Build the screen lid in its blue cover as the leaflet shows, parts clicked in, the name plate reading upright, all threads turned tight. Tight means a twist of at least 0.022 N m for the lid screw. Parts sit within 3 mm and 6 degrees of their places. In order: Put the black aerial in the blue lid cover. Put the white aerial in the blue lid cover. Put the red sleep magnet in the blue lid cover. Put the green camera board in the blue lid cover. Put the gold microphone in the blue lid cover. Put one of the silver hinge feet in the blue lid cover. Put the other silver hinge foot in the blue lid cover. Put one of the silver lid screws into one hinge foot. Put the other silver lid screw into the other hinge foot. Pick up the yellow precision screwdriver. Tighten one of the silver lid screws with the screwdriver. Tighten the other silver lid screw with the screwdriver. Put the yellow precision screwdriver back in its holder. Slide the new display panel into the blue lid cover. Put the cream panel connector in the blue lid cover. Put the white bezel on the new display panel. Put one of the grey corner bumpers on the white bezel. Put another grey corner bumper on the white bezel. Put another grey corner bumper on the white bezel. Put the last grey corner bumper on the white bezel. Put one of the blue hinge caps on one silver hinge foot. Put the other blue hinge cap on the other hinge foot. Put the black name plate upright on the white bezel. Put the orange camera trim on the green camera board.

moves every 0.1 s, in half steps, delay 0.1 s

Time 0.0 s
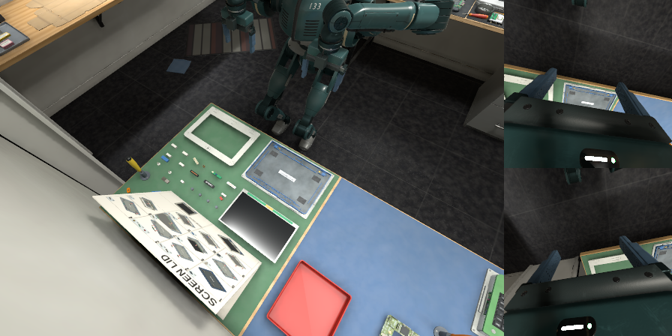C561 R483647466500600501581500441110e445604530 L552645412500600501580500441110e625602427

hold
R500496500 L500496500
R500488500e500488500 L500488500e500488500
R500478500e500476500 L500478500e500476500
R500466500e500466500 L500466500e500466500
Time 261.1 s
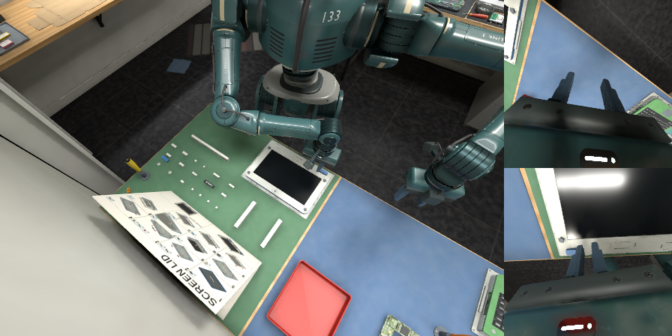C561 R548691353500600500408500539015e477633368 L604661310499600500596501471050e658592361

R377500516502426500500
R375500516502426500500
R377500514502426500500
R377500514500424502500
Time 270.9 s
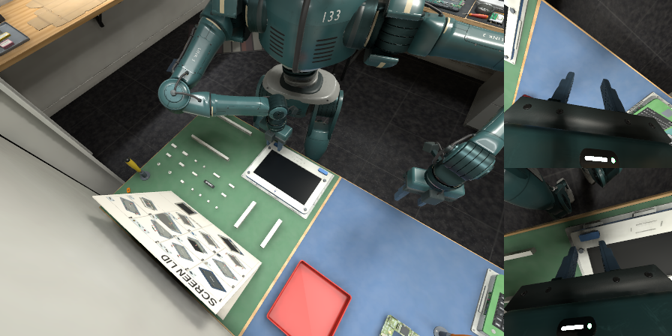C561 R513693378500600501581500441040e439620375 L604661310499600500596501471050e658592361

R405496442
R403496442
R403496442
R403496442
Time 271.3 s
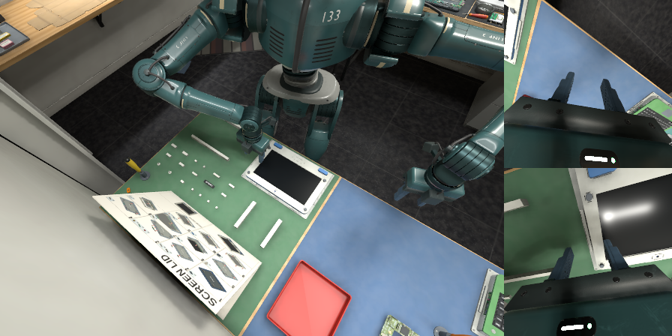C561 R493693365501600501581500441057e424611385 L604661310499600500596501471050e658592361

R403496442
R405498442
R409498445
R415498449
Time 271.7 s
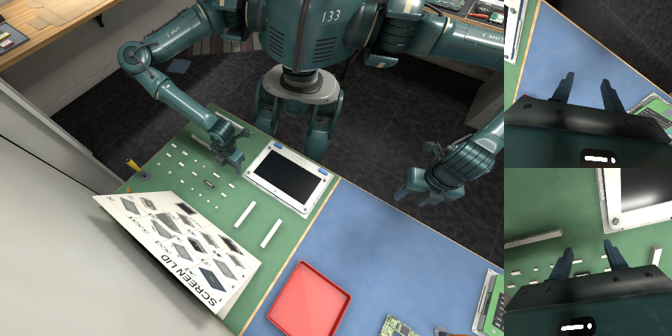C561 R472692353501600501580499441057e416606393 L604661310499600500596501471050e658592361

R430502458
R445510466
R462516477
R477518486
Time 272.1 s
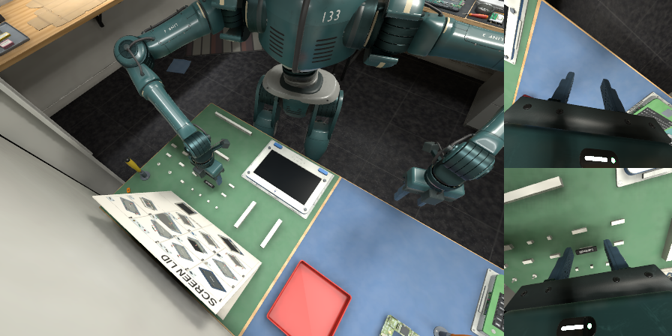C561 R456693343501600501581499441057e414604396 L604661310499600500596501471050e658592361

R489512493
hold
hold
hold
R500510500
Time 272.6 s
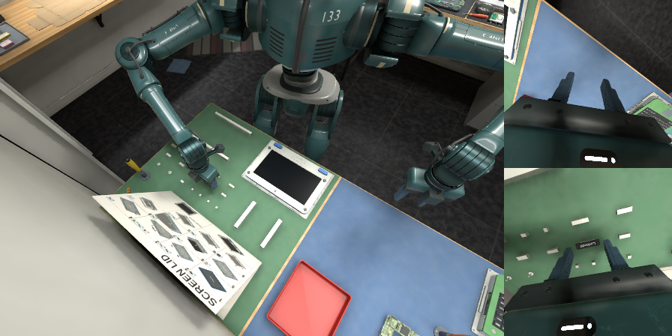C561 R453695341501600500581500441057e415605396 L604661310499600500596501471050e658592361

R500518500
R500520500
R500514500
R500508500
